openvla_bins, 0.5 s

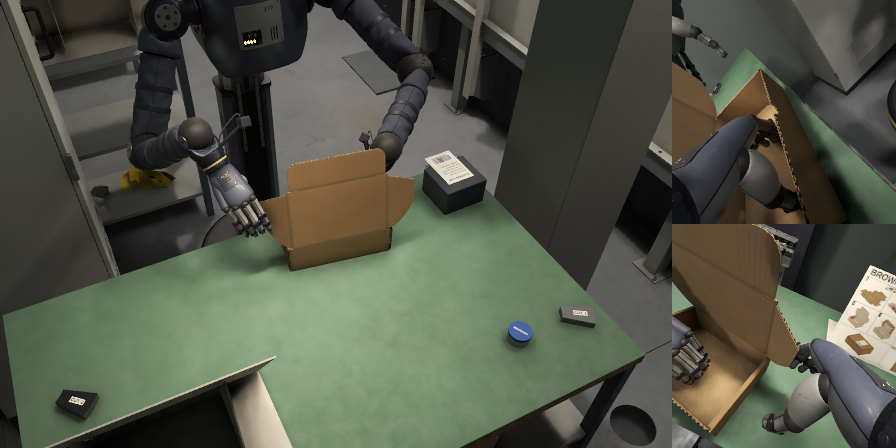R -177 -24 1441, 31 57 77, 46 61 -64, 79, tips 15 1 124, 20 97 125, 4 93 125, -13 94 121, -28 95 107. L 18 -12 1600, 2 77 63, 95 -21 22, 84, tips 14 3 124, 21 -96 126, 4 -96 125, -13 -97 121, -27 -95 107. Base. Camera 1150, 0 -70 -71

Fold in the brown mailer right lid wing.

159 115 148 96 136 111 202 128 128 128 128 126 128 128 128 128 128 128 128 128 128 128 128 128 128 128 128 128 220 128 128 128 128 128 128 128 128 128 128 128 128 128 128 128 128 128 128
